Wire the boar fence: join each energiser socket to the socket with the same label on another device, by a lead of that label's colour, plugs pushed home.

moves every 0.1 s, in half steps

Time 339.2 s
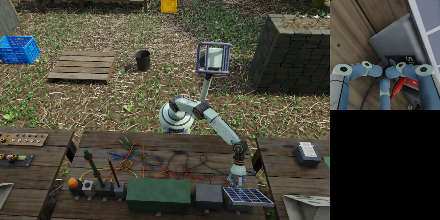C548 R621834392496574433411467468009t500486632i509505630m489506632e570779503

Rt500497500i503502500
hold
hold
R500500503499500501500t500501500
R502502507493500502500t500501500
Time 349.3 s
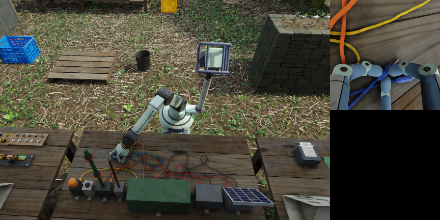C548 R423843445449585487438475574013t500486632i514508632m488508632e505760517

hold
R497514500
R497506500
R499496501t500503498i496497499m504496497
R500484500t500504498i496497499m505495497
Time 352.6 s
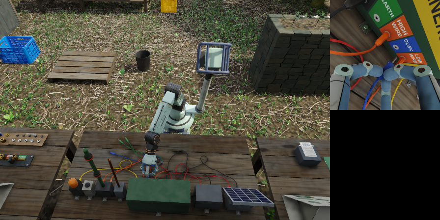C548 R482831406491576436409467474006t500487633i506503627m489508633e520753521

R503518479
R501508490500498500500
Rm506493493
hold
R499500499
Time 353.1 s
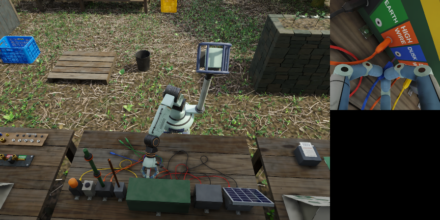C548 R483834403493576435410467472007t500487633i506504629m489508633e519755518

hold
hold
R501500496
R500502492
R500504489500502500500t500507496i497498499m508494494
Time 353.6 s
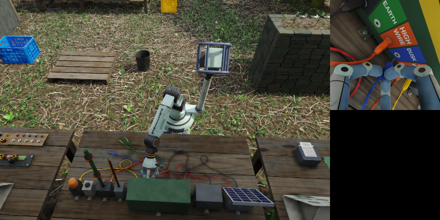C548 R483834402493576435410467472007t500487633i507504629m489508633e518756518

R500504492
R501502493
R498500493
R498502493
R498502490500502500500
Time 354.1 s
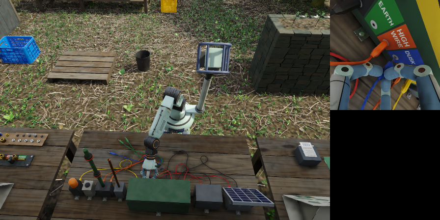C548 R482834400492576435410467472007t500487633i506504629m489508633e518757516

R500500489
R500500489
R501500487t500508495i496498498m510493493
R500500489t500509495i495497498m511492492
Rt500509494m511492491
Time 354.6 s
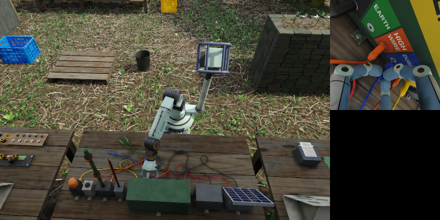C548 R483834398492576435409468473006t500487633i505503628m489508633e518758515

R498502493i496498498
Rt500510494i496498498m512492491
hold
hold
hold
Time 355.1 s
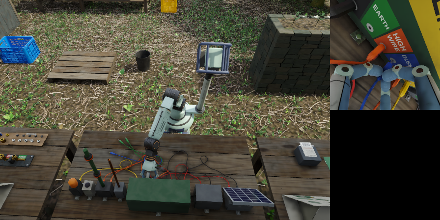C548 R483834397492576435409468473004t500487634i503502627m489508634e517758514

hold
R500502494496500502500
R498502493490500502500
R498502493489502500500
R500502492490502502500
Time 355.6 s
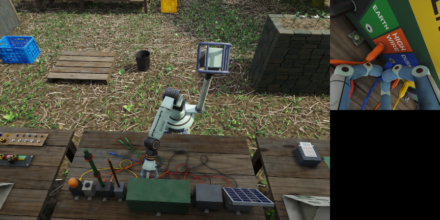C548 R483834397492572431410466475004t500487634i503502626m489508634e518758515

R498502493493502502500
hold
hold
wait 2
R500502497t500510493
R500502500499500501500t500508494i500500501m509493492
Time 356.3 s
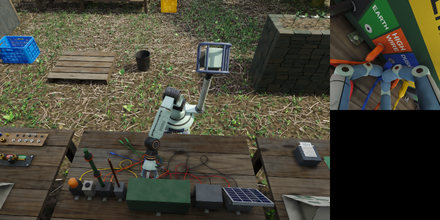C548 R483834397492571430410465475004t500487634i503502626m489508634e518757516

R500502503496498502500t500502497i506503504m503497496
R502504507492496500500t500497499i511506506m497500498
R503506514486494501500t500496499i512507506m496500499
R502508521482492502500t500496500i509505504m495500499
R498506520483492503500t500497500i504502501m495501500
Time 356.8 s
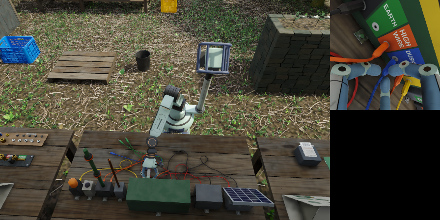C548 R483835400495563423411462475016t500484633i514508632m487508632e518755519

R498504514486494503500t500504500i497498500m501498500
R499502507490496502500t500506500m503498501
R499500504i496498500
Rt500505500i496498500m504498500
R501500499t500505500i496498500m505498500
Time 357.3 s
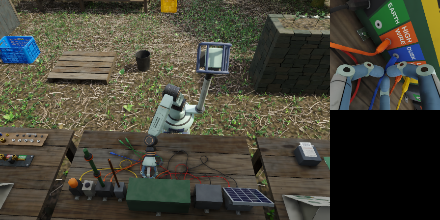C548 R483835402497557418412459475007t500490633i510506632m489506633e518754520

R500500497t500505500i496498500m505498500
R500500497t500505500i496498500m505498500
R500500494t500505499i501500500m505497499
R500500492t500502498i498499499m503498498
R500500489t500505496i495497496m506496495
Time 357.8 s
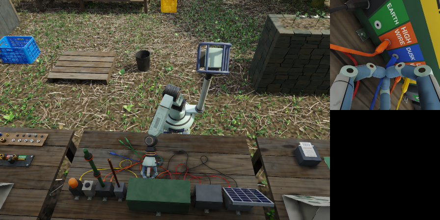C548 R483835401497557418412459475001t500493633i508505632m492505634e518755520

R499500483
R499500477m506497496
R499500472t500505498i496497498
R499502469
R497502468
